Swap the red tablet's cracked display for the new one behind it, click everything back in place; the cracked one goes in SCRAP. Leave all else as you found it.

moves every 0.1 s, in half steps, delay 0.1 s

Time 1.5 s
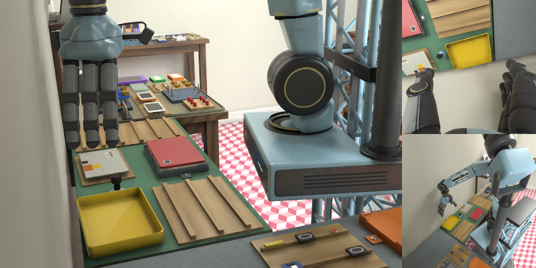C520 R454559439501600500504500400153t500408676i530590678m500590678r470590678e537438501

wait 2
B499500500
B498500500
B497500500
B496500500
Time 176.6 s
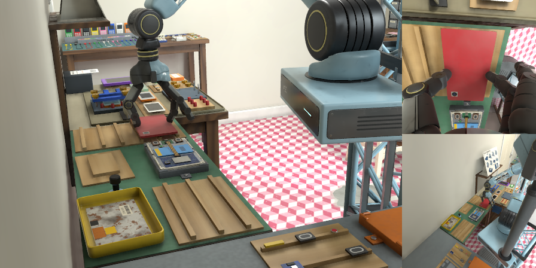C520 R462602574502600501596498528078t500448675i530604672m500549678r470605672e545459604

R501476502
R500478500500502500500i500495502e513494500
R500486500e509498501
Ri500498501r500498501
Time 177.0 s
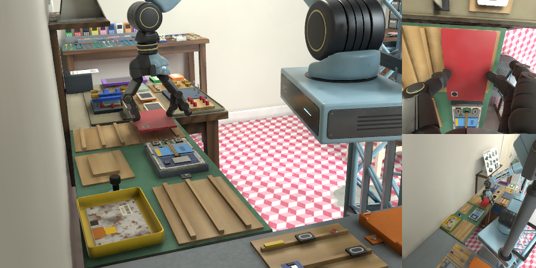C520 R462597574502600501596498528078t500448675i530596675m500549678r470599675e548457603

R500500500
hold
R501496496t500538491m500444480
R506480479t500534493m500450484r500499500
R514462458t500531495m500454487
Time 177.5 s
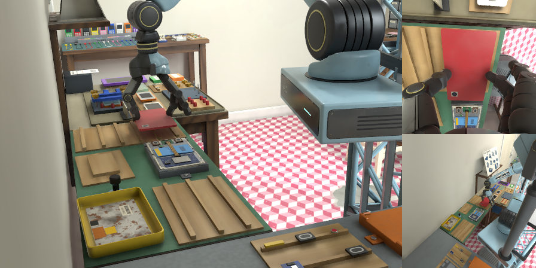C520 R462596574502600500596498528078t500448675i530595676m500549678r470597676e548457603

R524468428t500529495m500458488r500499500
R531486405t500528495m500460489r500498501
R535500391t500527495m500462490e476472463
R535500389t500526496m500463491
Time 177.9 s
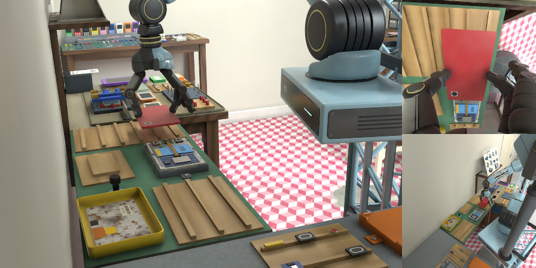C520 R467591561502600501596498527079t500447676i530595676m500548678r470596676e548449596

R535500391497498499500t500525496m500464492r500499500
R535500391
R537500390m500465492
R536502393t500524496e456480453
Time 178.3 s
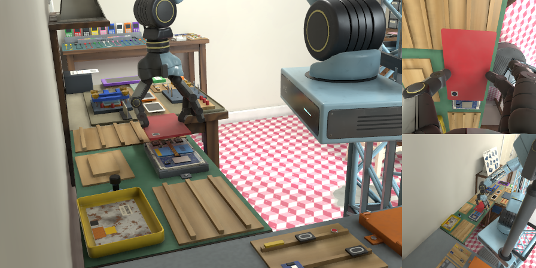C520 R474591538502600501596498528079t500447676i530595676m500549678r470594677e542443587

R530512407m500465492e452490460
R523524426e448502468
R514534456e451514484
R507536481e460520498
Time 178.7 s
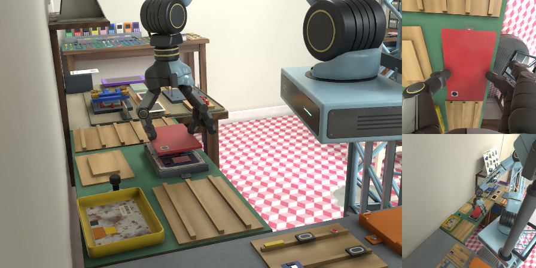C520 R480594519502600501596498528079t500447676i530595676m500549678r470594676e532440577

R501524497e478516503
Re492508502
hold
hold
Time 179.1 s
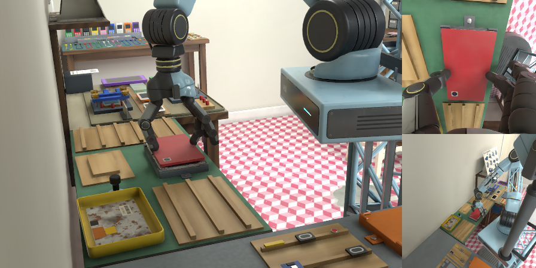C520 R481599516502600500596498528079t500447676i530595676m500549678r470594676e526443577

hold
R500500500
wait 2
R500502500t500519497m500473495
R501504502t500515498m500478496
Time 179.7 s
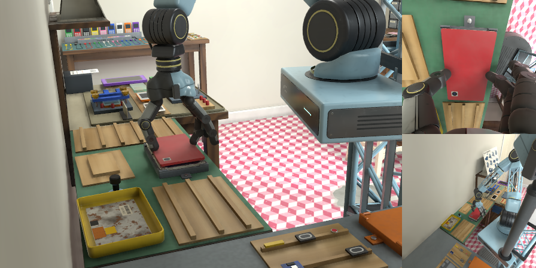C520 R481599517502600500596498528079t500447676i530595676m500549678r470594676e526443577

R499508503t500513498m500481497
R501508502t500511499m500484498
R500506500500498500500t500510499m500486498
Rt500509499m500487498
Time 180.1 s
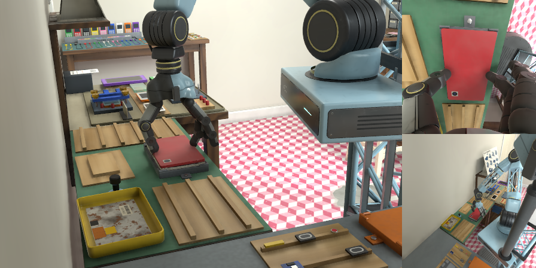C520 R481600517502600500596498528079t500447676i530595676m500549678r470594676e525443577

R500502500502500499500t500508500m500488499r500501500
R500504500502502499500i500502500r500502499
Rt500507500i500503499m500489499r500503498
R501508502i500504498r500504498
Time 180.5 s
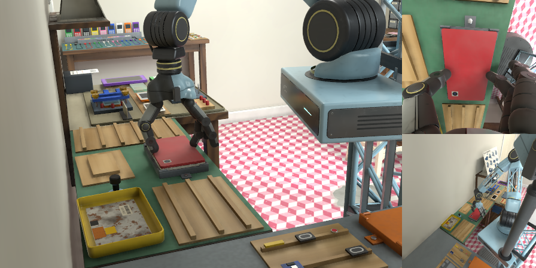C520 R481600517501600500596499529080t500447676i530595676m500550678r470595676e525443576

R501514502i500504498r500505498
R501520502i500505498r500505498
R501528502i500504498r500504498
R500532500
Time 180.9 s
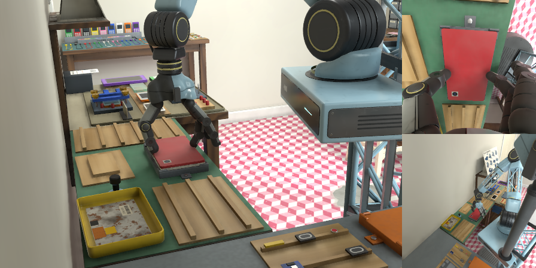C520 R481600517501600500596499528080t500447676i530600674m500550678r470600674e525443576

R503532501t500506500i500502499m500489500r500503499
Ri500502499r500502499
Ri500502499
hold
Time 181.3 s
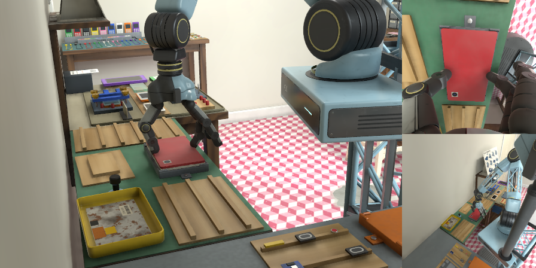C520 R481601517501600501596499528079t500448675i530603672m500550676r470604672e524443576

R500528500t500507500i500503498m500486500r500502498
R500522500t500515499m500475498r500503498
R500512500t500524497i500499500m500462493r500501500
R501506502t500527496i500495503m500458491r500495503
R500500500t500529496i500492504m500457487r500492504
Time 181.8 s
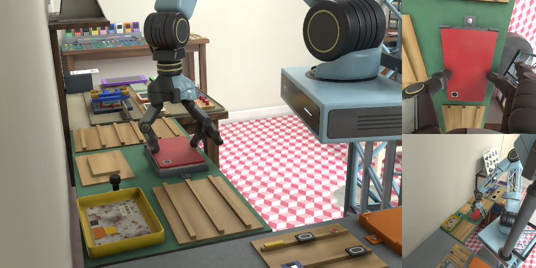C520 R481601517501600501596499528078t500448675i530605671m500550677r470606671e524443576

R500498500i500493504m500458486r500494503
R500496500i500494503r500494503
hold
hold
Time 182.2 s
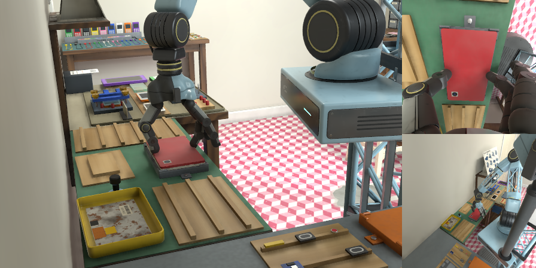C520 R481601517501600501596499528078t500448675i530597675m500549677r470598675e525443576

R500498500t500515498m500477495r500499500
R500500500t500500499i500501499m500500499r500502499
Rt500499500m500501501
R503500501t500499500m500501501
R504496501t500499500i500501500m500501501
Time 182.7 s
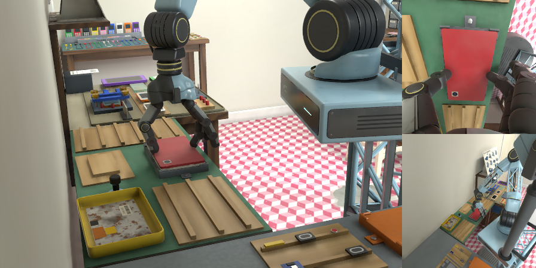C520 R481600517501600500596499528080t500447675i530596675m500550677r470597675e525443576

R505492503t500499500m500502500
R503476501t500496500i500502499m500505500r500502499e523494507
R503458501t500493500i500514492m500508500r500514492e537484505
R504438501t500491500i500519489m500510500r500516490e556470499
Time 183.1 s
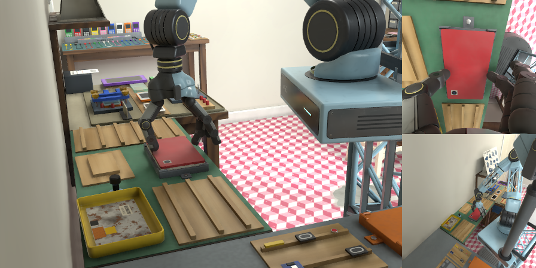C520 R481598517502600501596498528085t500444675i530598675m500552678r470598675e527442576

R507426502t500490500i500519488m500510500r500516490e570462495
R509424503t500491500i500514489m500508500r500514490e576464495
R512430505t500495500i500509493r500511492e572470496
R509442503i500506495r500508494e560480498
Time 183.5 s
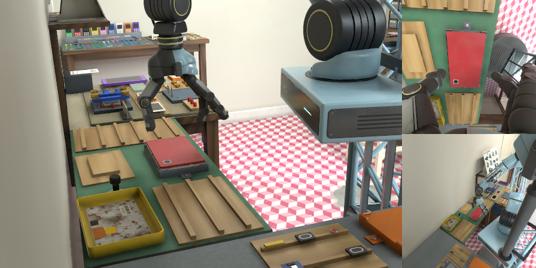C520 R483584517501600501596498528106t500434676i530618663m500563678r470617664e541434575

R508454504e546486500
R504474501i500501499e525494501
Rr500502498e509498501
hold
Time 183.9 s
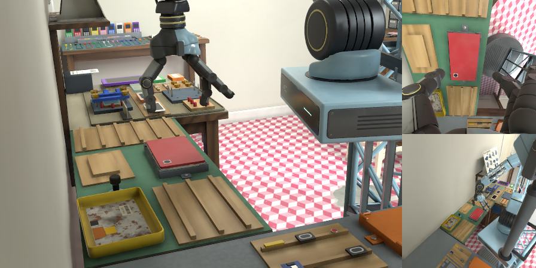C520 R484574518501600501596498528110t500433676i530624658m500565678r470623659e551431575

hold
R501500502
hold
hold
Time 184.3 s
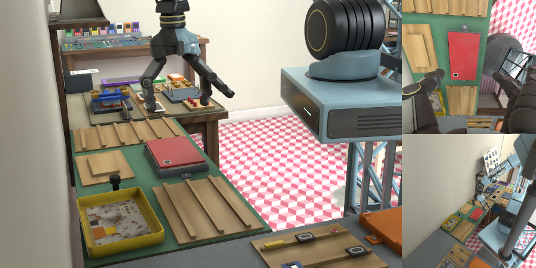C520 R484574518502600501596498528110t500433676i530624657m500565678r470623659e551431575

hold
hold
hold
hold
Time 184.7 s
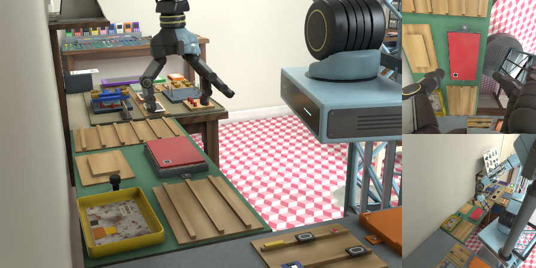C520 R484574518502600501596498528110t500433676i530624657m500565678r470623659e551431575

done
